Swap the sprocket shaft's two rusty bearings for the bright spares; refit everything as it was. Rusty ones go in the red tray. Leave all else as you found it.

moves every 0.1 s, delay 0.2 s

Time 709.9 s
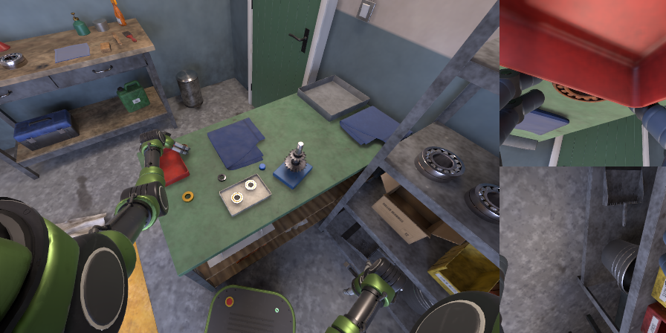C554 R608729278532591528569458558126t500425646i512574647m488574647e538653217 L412699424544582538424511564064t500542646i512460646m488460646e427630312

L501493499
L501486499
L501481499
L501481498
hold
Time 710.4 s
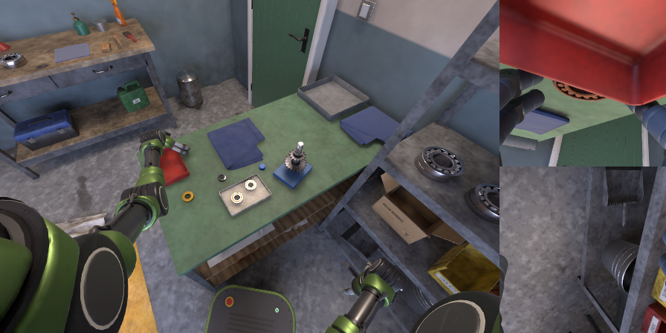C554 R608729278532591528569458558126t500425646i512574647m488574647e538653217 L412696425543582538424511564064t500542646i512460646m488460646e427631311

L500492499
hold
hold
hold
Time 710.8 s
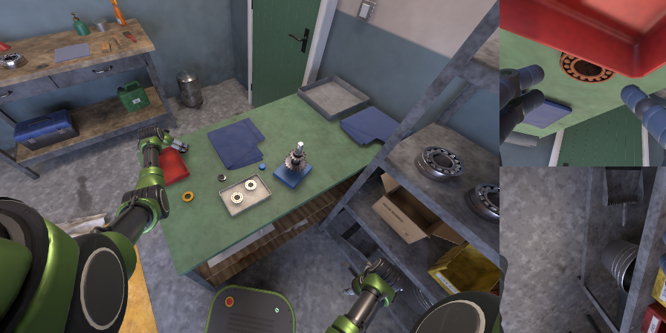C554 R608729278532591528569458558126t500425646i512574647m488574647e538653218 L412693424543582538424511564064t500542646i512460646m488460646e427631311

hold
L501506499
L501514500
L501518499
L501515499
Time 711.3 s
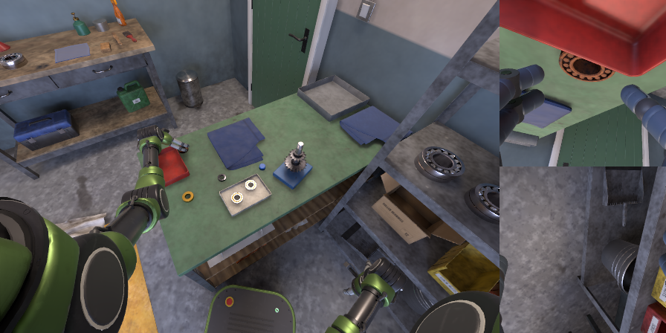C554 R608729278532591528569458558126t500425646i512574647m488574647e538653218 L412694425544582538424511564064t500542646i512460646m488460646e427631311

L500510498
L500504499
hold
hold
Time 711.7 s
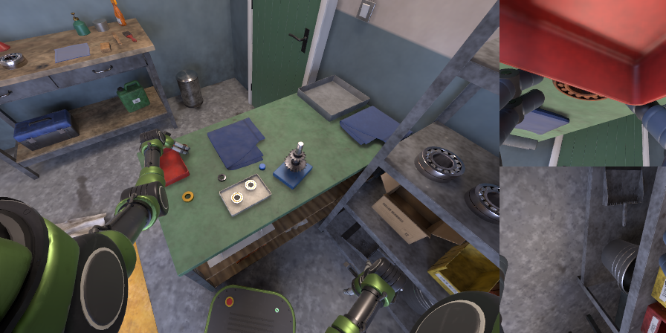C554 R608729278532591528569458558126t500425646i512574647m488574647e538653217 L412699424544582538424511564064t500542646i512460646m488460646e427629312

hold
L500493499
L500486499
L501481499
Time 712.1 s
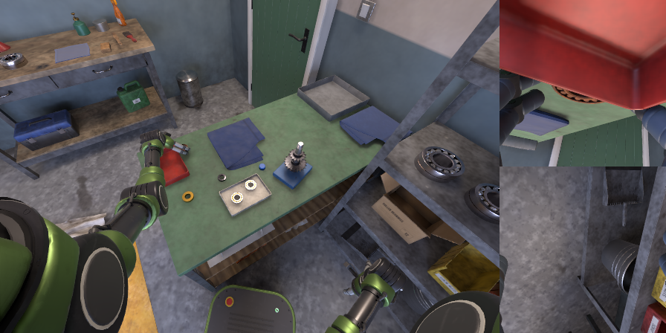C554 R608729278532591528569458558126t500425646i512574647m488574647e538653218 L412698425543582538424511564064t500542646i512460646m488460646e427629312

L501481498
L501486498
hold
hold
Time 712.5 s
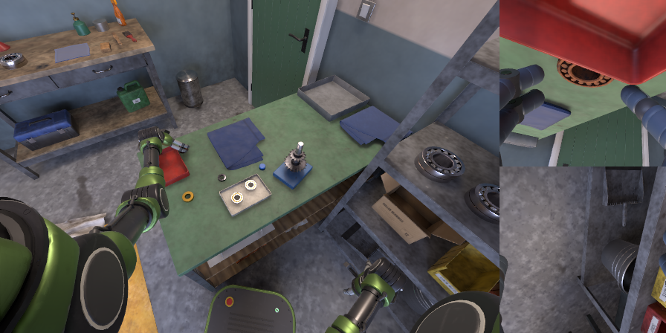C554 R608729278532591528569458558126t500425646i512574647m488574647e538653218 L412693425543582538424511564064t500542646i512460646m488460646e427631311

hold
L501506500
L502514500
L502518500
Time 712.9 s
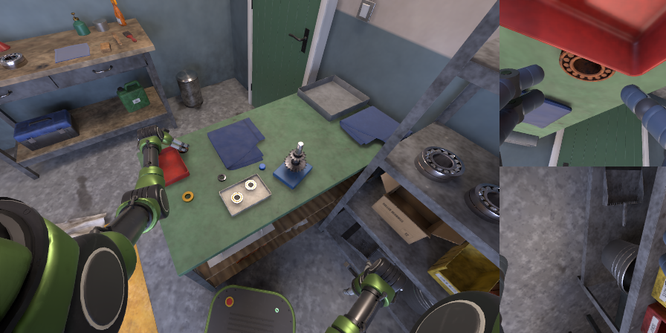C554 R608729278532591528569458558126t500425646i512574647m488574647e538653218 L412694425543582538424511564064t500542646i512460646m488460646e427631311

L501516499
L501510499
hold
hold
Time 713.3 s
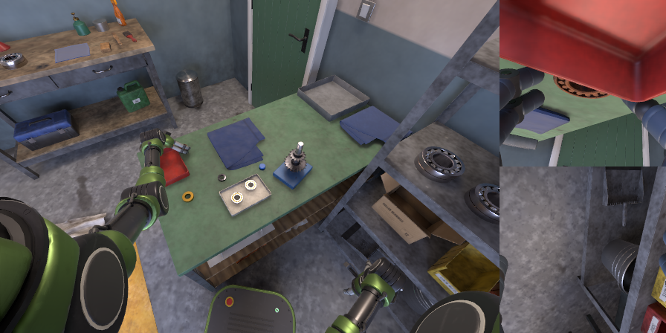C554 R608729278532591528569458558126t500425646i512574647m488574647e538653217 L413699425544582538424511564064t500542646i512460646m488460646e427629312

hold
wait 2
L500493499
L500486499
L500481499
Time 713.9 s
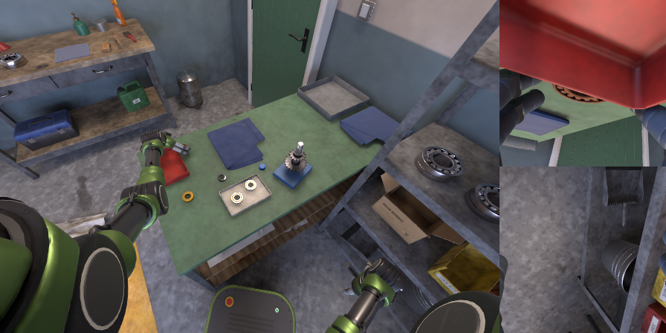C554 R608729278532591528569458558126t500425646i512574647m488574647e538653218 L413699425543582538424511564064t500542646i512460646m488460646e427629313

L501481498
L501486498
hold
hold
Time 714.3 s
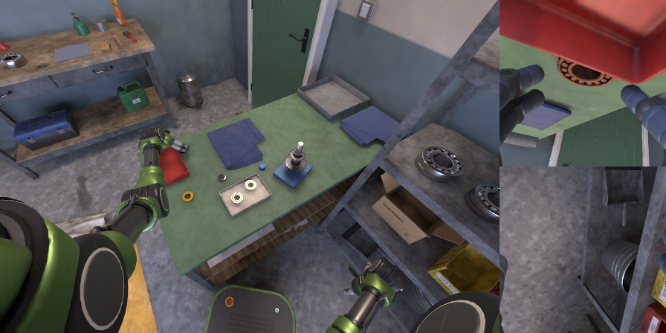C554 R608729278532591528569458558126t500425646i512574647m488574647e538653218 L413693425543582538424511564064t500542646i512460646m488460646e427631311

hold
hold
L500506499
L499514498
L499518498
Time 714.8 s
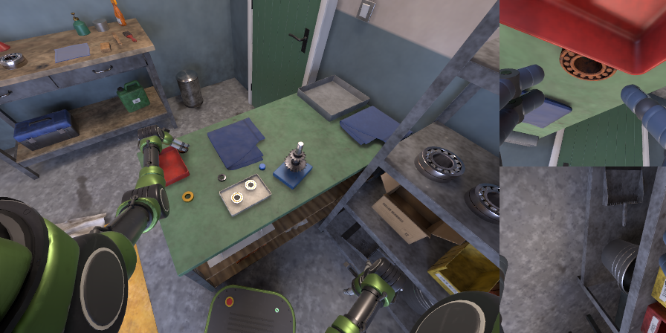C554 R608729278532591528569458558126t500425646i512574647m488574647e538653218 L413694425543582538424511564064t500542646i512460646m488460646e427631311

L500516498
L500510498
hold
hold
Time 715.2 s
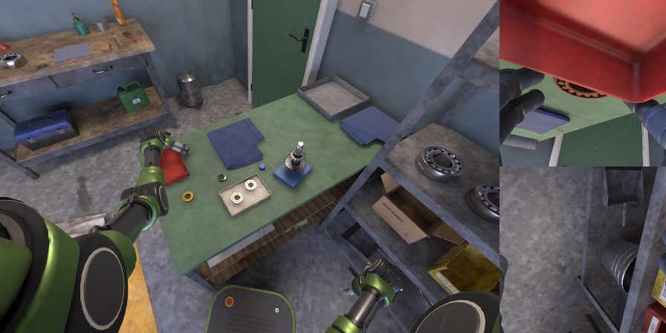C554 R608729278532591528569458558126t500425646i512574647m488574647e538653217 L412699424544582538424511564064t500542646i512460646m488460646e427630312

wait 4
L501500499
hold
hold
L500493499
L500487499
L500481499
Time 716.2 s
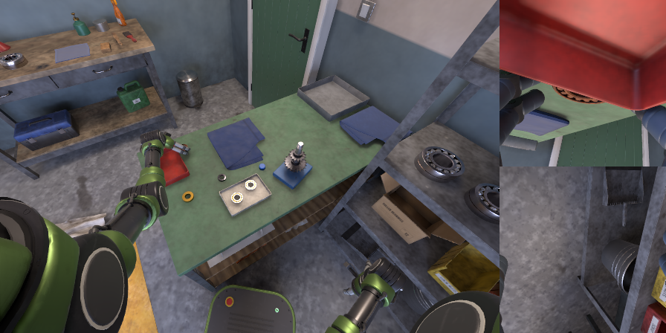C554 R608729278532591528569458558126t500425646i512574647m488574647e538653218 L412699425543582538424511564064t500542646i512460646m488460646e427630312

L501481498
L501486498
hold
hold
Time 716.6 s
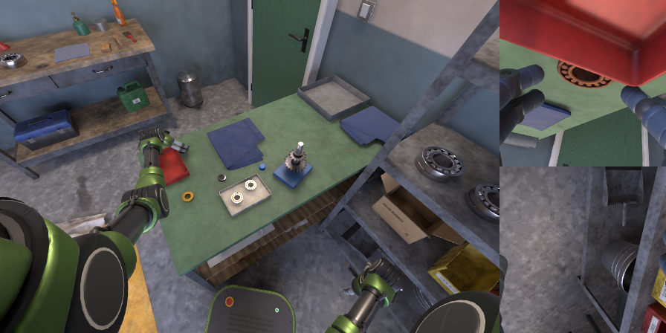C554 R608729278532591528569458558126t500425646i512574647m488574647e538653218 L412693424543582538424511564065t500542646i512460646m488460646e427631311

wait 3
L500498499
L500498500
hold
hold
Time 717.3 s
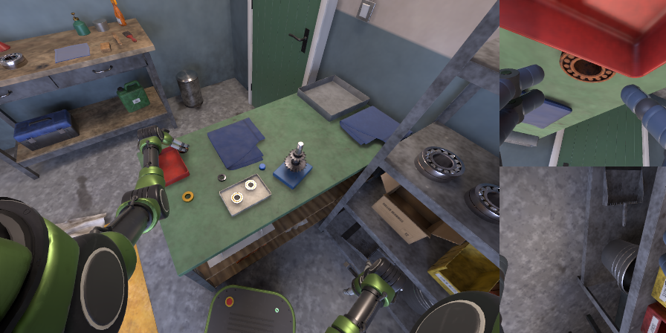C554 R608729278532591528569458558126t500425646i512574647m488574647e538653218 L412693424543582538424511564065t500542646i512460646m488460646e427631311

hold
L501506499
L501513499
L501517499500500501500
L501515499
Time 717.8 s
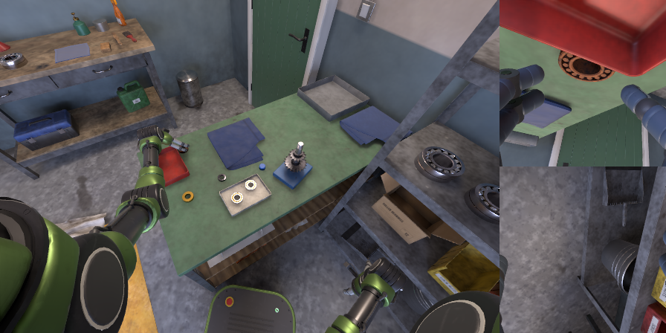C554 R608729278532591528569458558126t500425646i512574647m488574647e538653218 L412694425543582538424511564065t500542646i512460646m488460646e427630311

L500510498
hold
hold
hold
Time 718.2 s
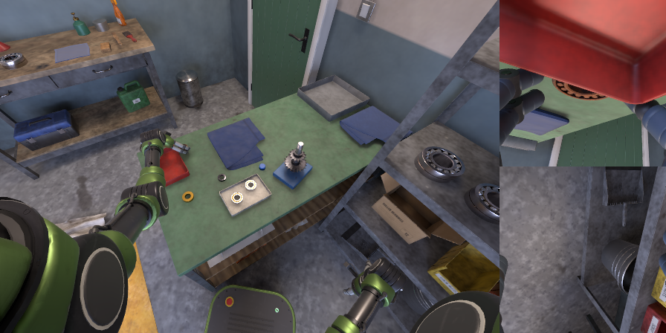C554 R608729278532591528569458558126t500425646i512574647m488574647e538653217 L412699425543582538424510564065t500542646i512460646m488460646e427630312

L501499499
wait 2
L501493499
L501486499
L500481499
L500481498
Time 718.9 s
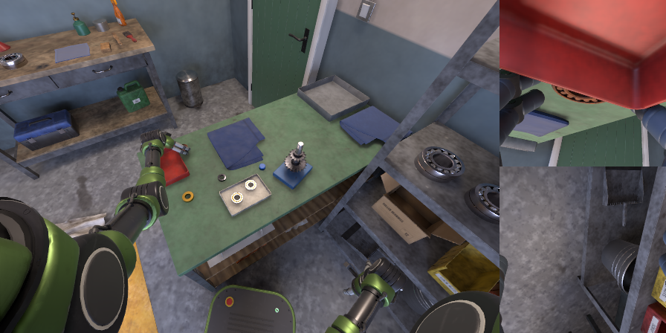C554 R608729278532591528569458558126t500425646i512574647m488574647e538653217 L412697425543582538424510564065t500542646i512460646m488460646e427630312

L500486498
hold
hold
hold
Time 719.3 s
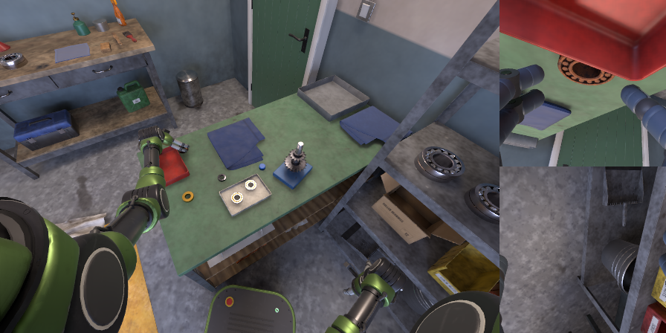C554 R608729278532591528569458558126t500425646i512574647m488574647e538653218 L412693425543582538424510564065t500542646i512460646m488460646e428631311

L501506500
L502514500
L502518500
L501516499
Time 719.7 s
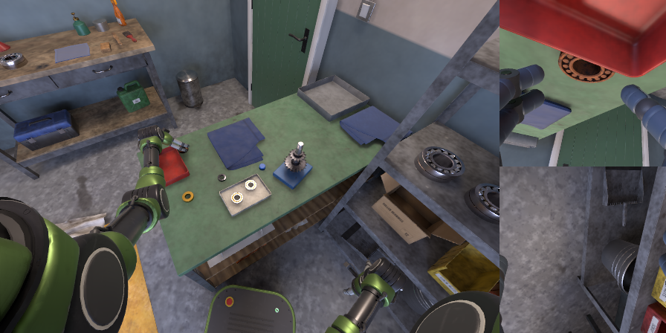C554 R608729278532591528569458558126t500425646i512574647m488574647e538653218 L412695425543582538424510564065t500542646i512460646m488460646e427631311

hold
hold
L500500499
hold
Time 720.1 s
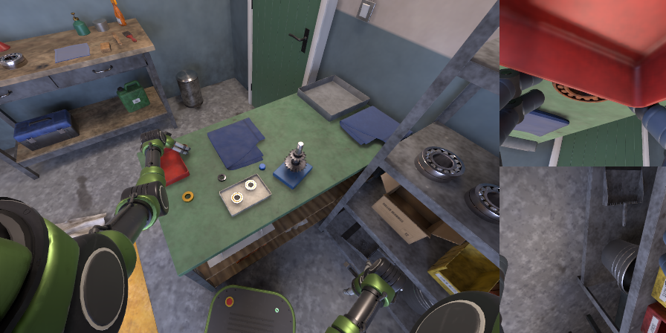C554 R608729278532591528569458558126t500425646i512574647m488574647e538653217 L413699425543582538424510564065t500542646i512460646m488460646e427630312

hold
L501499499
L501496499
L501489499
L501483499
L501481499
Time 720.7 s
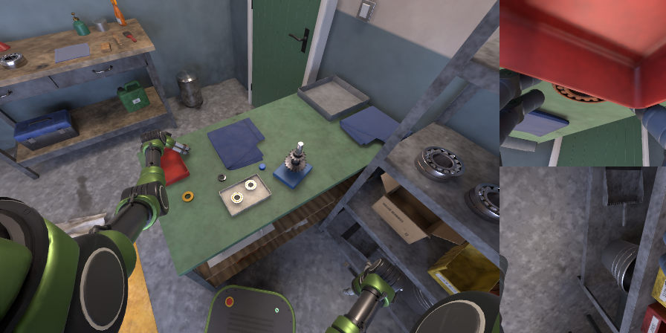C554 R608729278532591528569458558126t500425646i512574647m488574647e538653217 L413697425543582538424510564065t500542646i512460646m488460646e427630312

L501484498
hold
L500494499
hold
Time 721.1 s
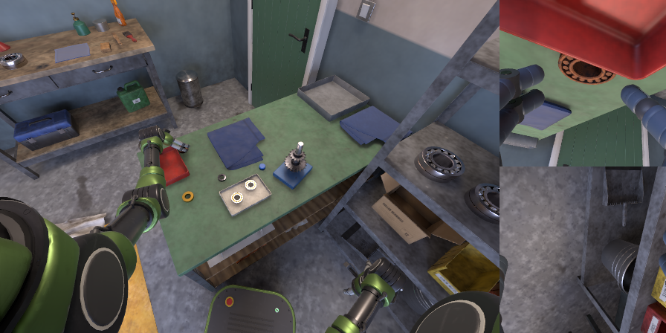C554 R608729278532591528569458558126t500425646i512574647m488574647e538653218 L413693425543582538424510564065t500542646i512460646m488460646e428631311

hold
L500499499
L500500499
L500507499
L500514499500499499500
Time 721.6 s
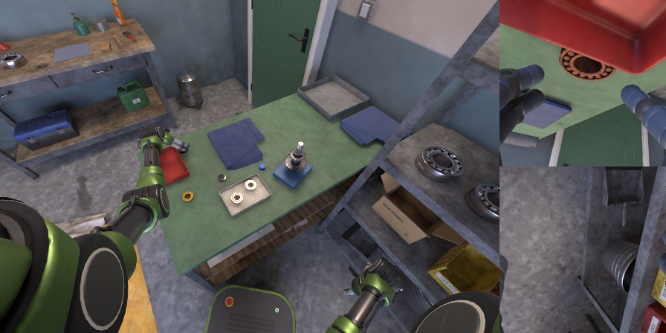C554 R608729278532591528569458558126t500425646i512574647m488574647e538653218 L413693425543582538424510564065t500542646i512460646m488460646e428631311

L500517499
L500515499
L501510499
hold
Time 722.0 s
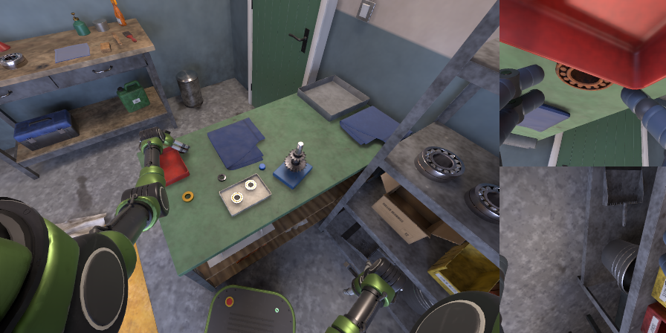C554 R608729278532591528569458558126t500425646i512574647m488574647e538653218 L412697425543582538424511564065t500542646i512460646m488460646e427630312

hold
hold
hold
hold
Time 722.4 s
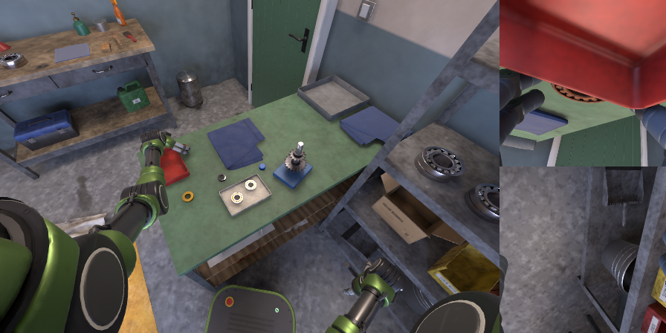C554 R608729278532591528569458558126t500425646i512574647m488574647e538653218 L412699425543582538423511563065t500542645i512460646m488460646e427629313

L500493499
L500486499
L500481499
L500481498
L501486498
hold
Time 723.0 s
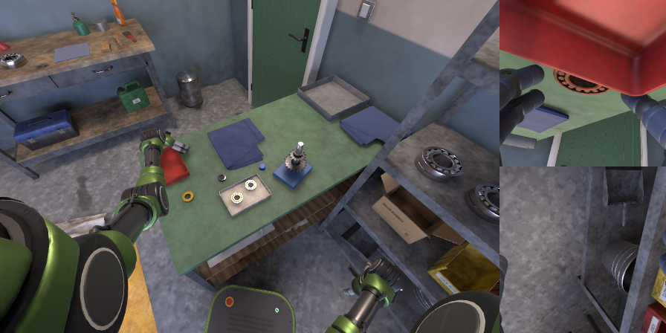C554 R608729278532591528569458558126t500425646i512574647m488574647e538653217 L412695425543582538423511563065t500542646i512460646m488460646e427630311

hold
hold
hold
L500506499501501500500
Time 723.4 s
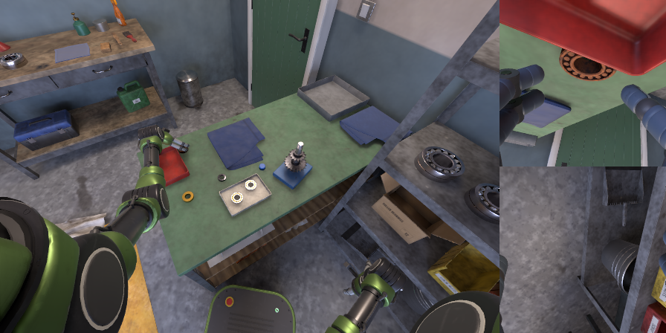C554 R608729278532591528569458558126t500425646i512574647m488574647e538653218 L413693425543582538423511563065t500542646i512460646m488460646e428631311

L500514498
L500517498
L500515498
L500510499
hold
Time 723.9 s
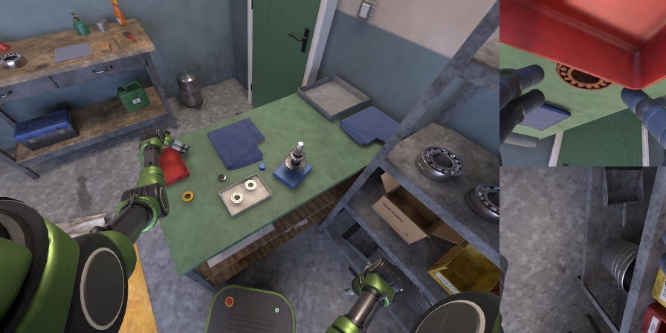C554 R608729278532591528569458558126t500425646i512574647m488574647e538653218 L413697425544582538424511564065t500542646i512460646m488460646e427630312

hold
hold
hold
L501493499
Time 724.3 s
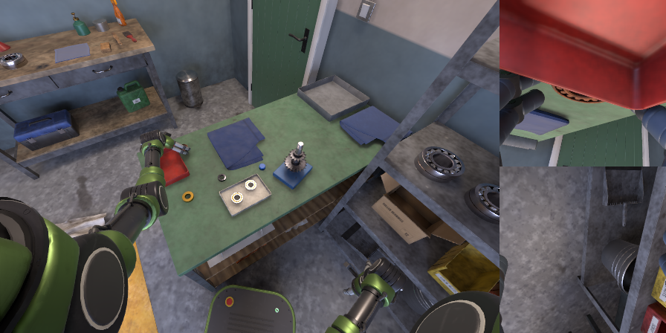C554 R608729278532591528569458558126t500425646i512574647m488574647e538653218 L412699425544582538424511564064t500542646i512460646m488460646e427629312

L501486499
L500481499
L500481498
L500486498
hold
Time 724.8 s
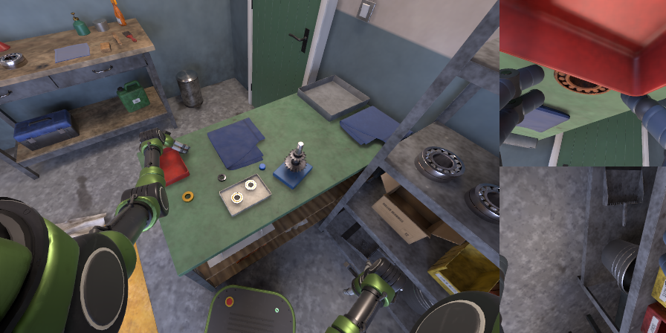C554 R608729278532591528569458558126t500425646i512574647m488574647e538653217 L412695425543582538424511564065t500542646i512460646m488460646e427631311

L501496499
hold
hold
hold
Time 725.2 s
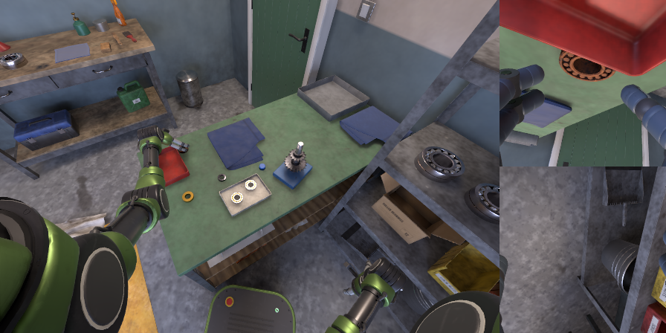C554 R608729278532591528569458558126t500425646i512574647m488574647e538653218 L412693425544582538424511564065t500542646i512460646m488460646e427631311

L500506499
L500514499
L500518499
L500516499500500501500
L500510498
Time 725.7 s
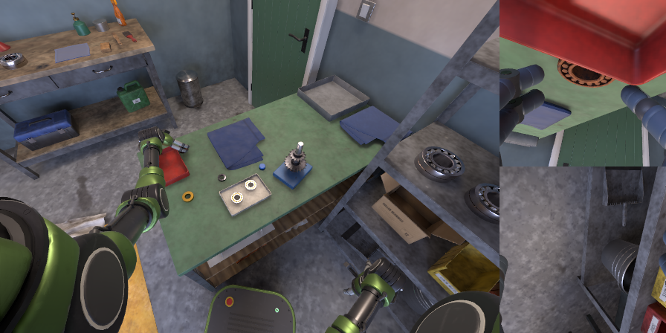C554 R608729278532591528569458558126t500425646i512574647m488574647e538653218 L412696425544581538424511564065t500542646i512460646m488460646e427630312

hold
hold
hold
hold
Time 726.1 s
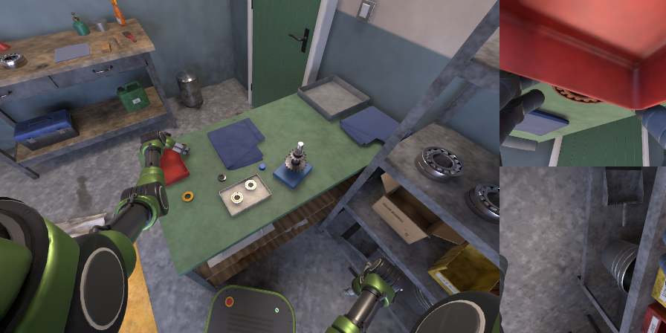C554 R608729278532591528569458558126t500425646i512574647m488574647e538653218 L412699425543582538424510564065t500542646i512460646m488460646e427630312

L501493499
L501486499
L501481499
L501481499
L501486499
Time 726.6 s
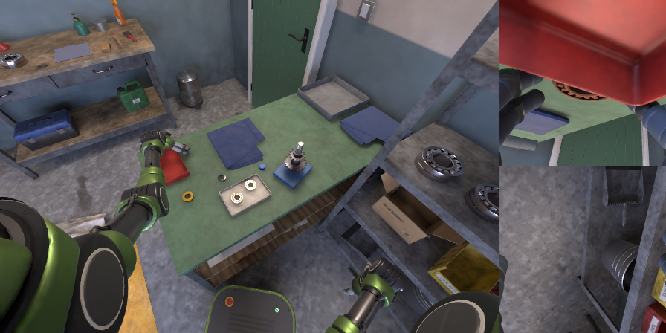C554 R608729278532591528569458558126t500425646i512574647m488574647e538653217 L412697424543582538424510564065t500542646i512460646m488460646e427631311

hold
L500496499
L500498499
hold
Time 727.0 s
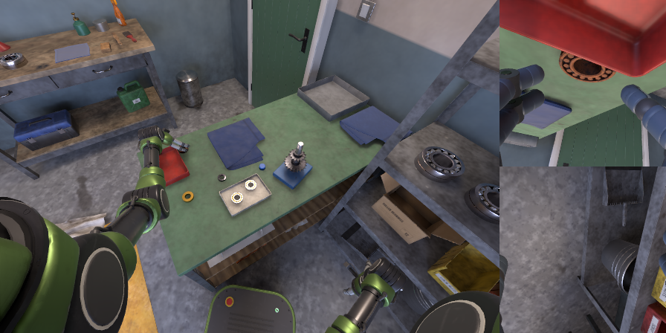C554 R608729278532591528569458558126t500425646i512574647m488574647e538653218 L412693425543582538424510564065t500542646i512460646m488460646e428631310

hold
L500506499
L500514499
L500518499
L500516499
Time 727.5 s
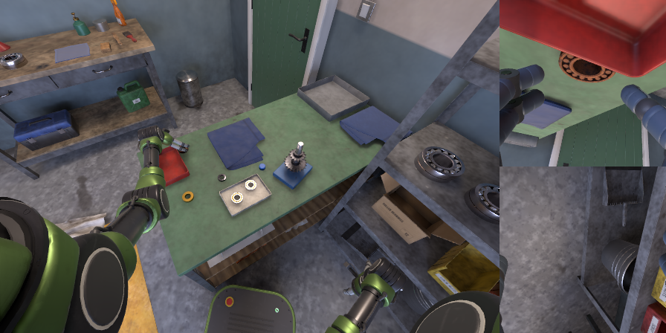C554 R608729278532591528569458558126t500425646i512574647m488574647e538653218 L412695425543582538424510564065t500542646i512460646m488460646e427631311

hold
hold
hold
hold
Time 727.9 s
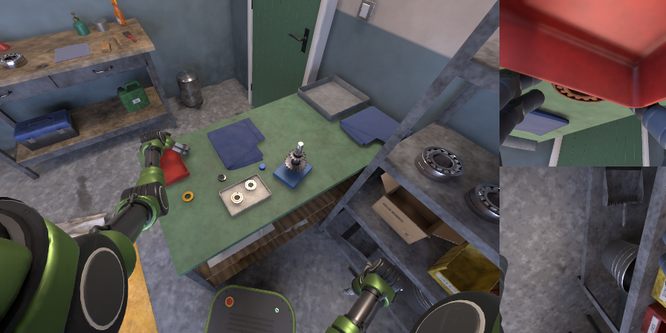C554 R608729278532591528569458558126t500425646i512574647m488574647e538653217 L412699425543582538424510564065t500542646i512460646m488460646e427630312

L501493499
L501486499
L501482499
L501482498
L501487498
